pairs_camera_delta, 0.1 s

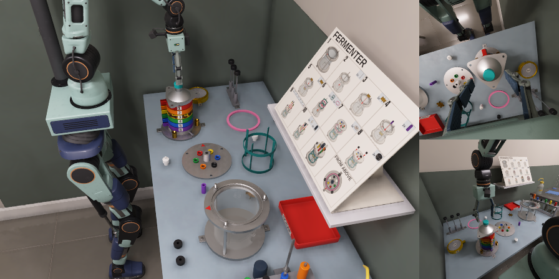R -127 -257 1473, 0 75 67, -19 -65 73, 84. Base. Camera 1065, 0 -75 -67

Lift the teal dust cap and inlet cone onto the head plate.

position x=+0 y=+15 z=+12 rotation rx=+0.0 ry=-0.1 rz=+0.0 grip=-34 | base forward=+0 left=+0 turn_left=+0.0
